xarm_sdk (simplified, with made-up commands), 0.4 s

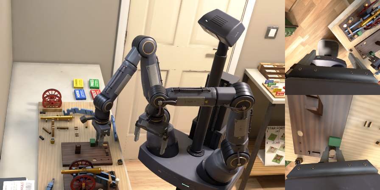R 272 -372 39, -1 0 -100, -50 -87 0, 21. L 372 -65 251, 0 0 -100, 0 -100 0, 110. Base. Camera 1512 482 1208, -76 -41 -50, -54 83 14
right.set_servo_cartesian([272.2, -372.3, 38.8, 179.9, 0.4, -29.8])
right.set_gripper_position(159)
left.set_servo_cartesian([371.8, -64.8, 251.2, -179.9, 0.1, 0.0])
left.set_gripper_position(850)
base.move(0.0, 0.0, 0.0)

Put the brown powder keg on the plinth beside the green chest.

right.set_servo_cartesian([272.8, -372.2, 38.9, 179.8, 0.4, -29.8])
right.set_gripper_position(275)
left.set_servo_cartesian([371.7, -64.8, 251.3, -179.9, 0.1, 0.0])
base.move(0.0, -0.1, 0.0)
